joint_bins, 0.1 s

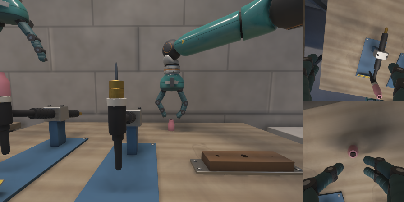R joints 120 51 -90 69 -76 84 -30, 623 -160 72, 1 -1 -100, -30 -95 0, 37, tips 0 -27 146, 12 26 147, -12 27 147. L joints 127 70 -76 68 -77 109 -61, 581 314 258, 0 0 -100, 0 -100 0, 126, tips 0 75 145, 12 -74 147, -12 -74 147. Torso joints 392. Base. Camera 187 -14 161, 98 -15 -9, -15 -99 0

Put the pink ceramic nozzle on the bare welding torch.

125 126 128 123 127 126 125 60 128 124 129 128 130 129 128 130 129 128 128 128 129 128 128 128 255 128 128 128 128 128 128 128 128 128 128 128 128 128
